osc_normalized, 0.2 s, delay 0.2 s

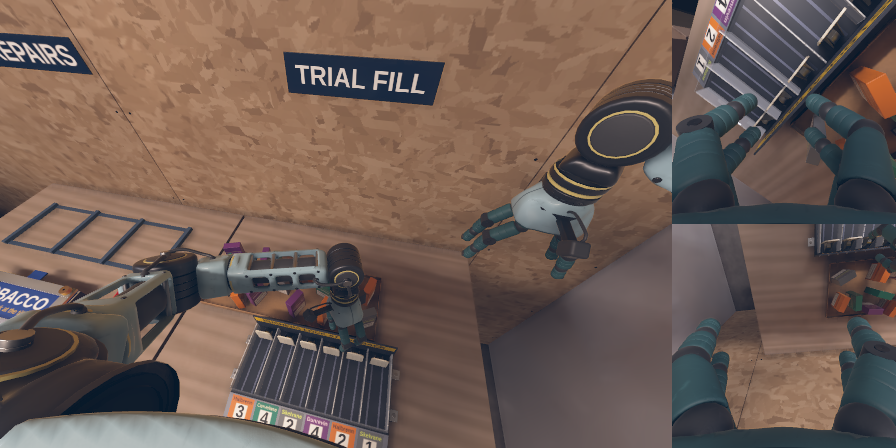R 441 -181 443, 0 0 -100, 0 100 0, 112, tips 19 -66 131, 19 66 131, -19 66 131, -19 -66 131. L 329 65 159, -21 -8 -97, 74 64 -21, 43, tips 19 27 131, 19 -32 132, -19 -32 132, -19 29 131. Base. Head 17 49. Camera 129 23 785, 63 20 -75, 30 -95 0

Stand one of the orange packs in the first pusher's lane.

[0.000, 0.000, 0.000, 0.000, 0.000, 0.000, -1.00, 0.000, 0.000, 0.000, 0.000, 0.000, 0.000, 0.000, 0.000, 0.000, 0.000, 0.000, 0.000, 0.097, 0.107, -0.027, 0.053, -0.060, 0.220, 0.55, 0.000, -0.033, -0.006, 0.000, 0.047, -0.012, 0.000, 0.047, -0.012, 0.000, -0.047, -0.012, 0.000, 0.000, 0.000, 0.000, 0.000]
